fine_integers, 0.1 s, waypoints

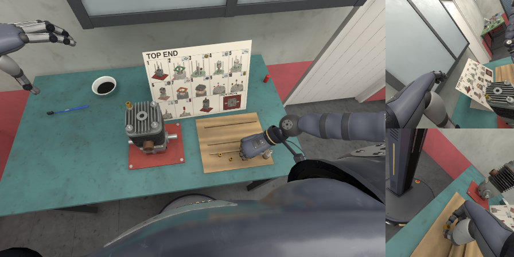R 269 -289 24, 0 0 -100, -1 100 0, 2, tips 15 33 124, 16 57 126, 7 44 67, -10 41 59, -21 40 54. L 500 201 423, 21 -37 -91, -45 79 -42, 96, tips 15 23 117, 21 -116 117, 4 -117 119, -12 -118 115, -28 -114 94. Base. Head -16 63. Camera 111 -17 732, 43 -12 -89, -27 -96 0
26907,-28941,2417,-186,31408,-18,198,1452,3318,12440,1589,5677,12572,665,4355,6678,-961,4138,5938,-2126,4022,5414,49974,20136,42308,-7676,28640,-6327,9600,1519,2326,11704,2095,-11624,11747,396,-11730,11860,-1203,-11767,11459,-2804,-11439,9450,0,0,0,-2769,11019

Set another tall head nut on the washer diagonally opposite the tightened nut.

29586,-27471,6908,-174,31407,-24,0,1504,4131,12257,1703,4966,12394,658,4346,6654,-974,4110,5958,-2091,3969,5472,50015,20140,42342,-7549,28680,-6330,9600,1574,2321,11687,2091,-11621,11750,400,-11822,11898,-1200,-11769,11455,-2857,-11484,9452,11,0,-5,-2944,11025
